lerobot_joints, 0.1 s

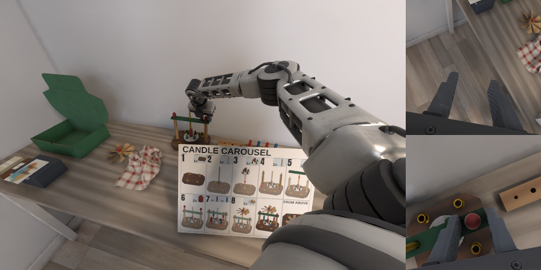R joints 97 40 -118 60 -105 68 87, 611 -432 186, 25 -44 -86, -87 -50 0, 34. L joints 114 74 -72 130 93 -98 -124, 380 279 433, 56 0 -83, 0 -100 0, 40. Torso joints 473. Base. Head -36 37. Camera 110 -51 560, 64 -47 -61, -59 -81 0
{"right_j1.pos": 97.1, "right_j2.pos": 40.0, "right_j3.pos": -118.4, "right_j4.pos": 60.3, "right_j5.pos": -104.7, "right_j6.pos": 68.1, "right_j7.pos": 87.3, "right_grip.pos": 31, "left_j1.pos": 114.0, "left_j2.pos": 74.1, "left_j3.pos": -72.5, "left_j4.pos": 130.1, "left_j5.pos": 92.9, "left_j6.pos": -97.8, "left_j7.pos": -124.2, "left_grip.pos": 36, "t1.pos": 473.3, "forward.pos": 0.0, "left.pos": 0.0, "turn_left.pos": 0.0, "pan.pos": -35.9, "tilt.pos": 37.3}

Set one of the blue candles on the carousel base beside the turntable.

{"right_j1.pos": 97.6, "right_j2.pos": 40.3, "right_j3.pos": -118.4, "right_j4.pos": 61.2, "right_j5.pos": -104.8, "right_j6.pos": 68.6, "right_j7.pos": 87.7, "right_grip.pos": 31, "left_j1.pos": 114.0, "left_j2.pos": 74.1, "left_j3.pos": -72.5, "left_j4.pos": 130.2, "left_j5.pos": 92.9, "left_j6.pos": -97.8, "left_j7.pos": -124.2, "left_grip.pos": 36, "t1.pos": 473.4, "forward.pos": -0.2, "left.pos": -0.1, "turn_left.pos": 0.0, "pan.pos": -35.8, "tilt.pos": 37.3}
